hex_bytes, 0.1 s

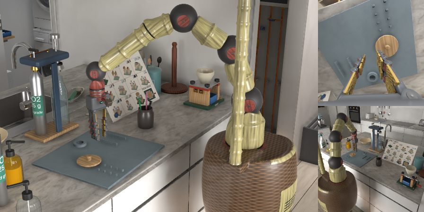R -253 870 1904, 1 100 1, -73 1 -68, 36. Base. Camera 990, 0 36 93, 100 0 0

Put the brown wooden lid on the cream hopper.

8298D3864800800800BA9800800800
